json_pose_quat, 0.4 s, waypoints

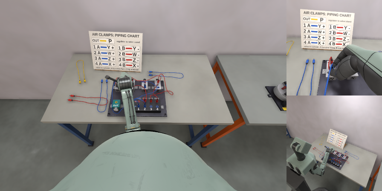R 687 180 93, 16 48 -86, 94 -35 -2, 0, tips 19 43 149, 22 70 151, 8 54 76, -13 52 68. Base. Head 0 56. Camera 101 1 811, 56 0 -83, 0 -100 0
{"arm": {"position": [0.687, 0.180, 0.093], "rotation": [0.158, -0.794, -0.547, -0.211], "gripper": 0.000, "thumb": [0.019, 0.043, 0.149], "index": [0.022, 0.070, 0.151], "middle": [0.008, 0.054, 0.076], "ring": [-0.013, 0.052, 0.068]}, "base": [0.000, 0.000, 0.000], "head": [0.001, 0.977]}

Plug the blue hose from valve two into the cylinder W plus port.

{"arm": {"position": [0.687, 0.181, 0.087], "rotation": [0.156, -0.794, -0.548, -0.214], "thumb": [0.020, 0.052, 0.146], "index": [0.023, 0.059, 0.147]}}
